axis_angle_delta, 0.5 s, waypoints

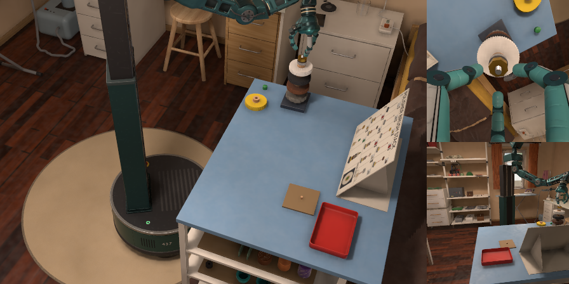R 636 10 292, 0 0 -100, -1 100 0, 50, tips 0 -33 152, 29 17 152, -29 17 152. Base. Camera 2 -1736 1545, 10 70 -70, 99 -14 1

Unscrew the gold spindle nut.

position: 0.0 0.0 -4.5; rotation: 0.00 0.01 -1.00 16.9; gripper: 5.1; thumb: 0.0 0.0 0.1; index: 0.0 0.0 0.0; middle: -0.1 0.0 0.0
base: 0.0 0.0 0.0
